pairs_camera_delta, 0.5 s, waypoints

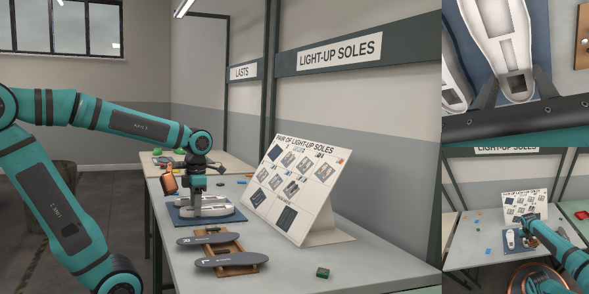R -83 203 1100, -2 99 14, 28 14 -95, 54. Camera 398, 2 -99 -15

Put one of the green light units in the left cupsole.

position x=+1 y=-9 z=-2 grip=+17
